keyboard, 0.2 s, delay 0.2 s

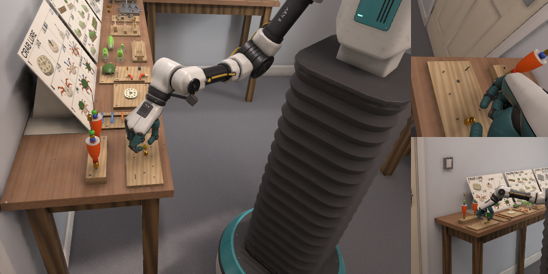R -110 653 747, -3 100 2, -59 0 -81, 12, tips 18 28 106, 17 66 107, 6 44 74, -10 40 66, -21 39 59. Base. Camera 691, 6 62 78, 100 -10 0

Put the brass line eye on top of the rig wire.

> r1
